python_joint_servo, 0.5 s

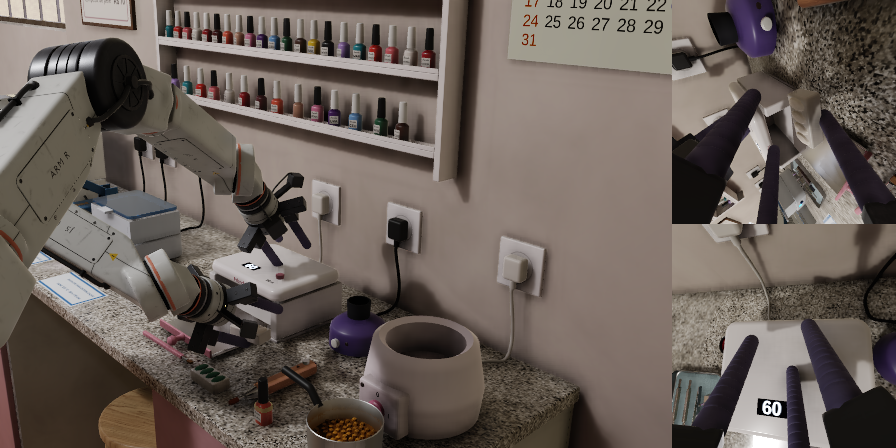R joints 122 -8 -6 64 -3 -24 4, 896 -230 923, 62 -14 -78, 19 -93 31, 60. L joints 100 -10 61 80 -122 -68 33, 698 -250 873, 82 -22 -53, -51 14 -85, 77. Torso joints 666. Camera -312 -738 1410, 90 31 -32, 33 -95 1
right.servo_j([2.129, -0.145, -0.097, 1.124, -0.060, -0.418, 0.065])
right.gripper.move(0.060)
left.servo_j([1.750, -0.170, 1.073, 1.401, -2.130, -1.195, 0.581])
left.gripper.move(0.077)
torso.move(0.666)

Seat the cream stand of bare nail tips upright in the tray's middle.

right.servo_j([2.099, -0.134, -0.091, 1.112, -0.062, -0.413, 0.055])
left.servo_j([1.790, 0.123, 1.004, 1.553, -2.401, -0.809, 0.383])
left.gripper.move(0.074)
